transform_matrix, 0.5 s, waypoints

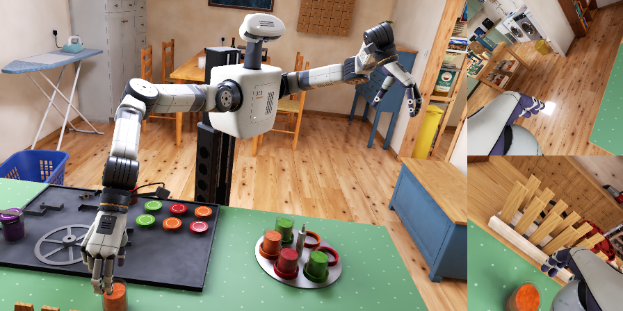R 377 -848 110, 0 -1 -100, 59 -81 1, 68, tips 15 5 125, 24 88 125, 6 88 125, -10 40 66, -22 39 59. L 629 -19 415, 0 0 -100, -100 0 0, 96, tips 15 12 123, 21 -106 124, 4 -106 125, -13 -107 122, -28 -104 102. Base. Camera 920 -1146 684, -57 71 -42, 75 65 9
right matrix: 0.806 0.591 0.003 0.377 0.591 -0.806 -0.005 -0.848 -0.001 0.006 -1.000 0.110; gripper: 0.068; thumb: 0.015 0.005 0.125; index: 0.024 0.088 0.125; middle: 0.006 0.088 0.125; ring: -0.010 0.040 0.066; little: -0.022 0.039 0.059
left matrix: 0.001 -1.000 0.000 0.629 -1.000 -0.001 0.000 -0.019 0.000 0.000 -1.000 0.415; gripper: 0.096; thumb: 0.015 0.012 0.123; index: 0.021 -0.106 0.124; middle: 0.004 -0.106 0.125; ring: -0.013 -0.107 0.122; little: -0.028 -0.104 0.102
base: 0.000 0.000 0.000

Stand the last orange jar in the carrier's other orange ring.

right matrix: 0.811 0.585 0.000 0.377 0.585 -0.811 0.003 -0.848 0.002 -0.002 -1.000 0.060; gripper: 0.049; thumb: 0.015 0.016 0.125; index: 0.024 0.076 0.125; middle: 0.006 0.076 0.125; ring: -0.010 0.040 0.065; little: -0.021 0.039 0.059
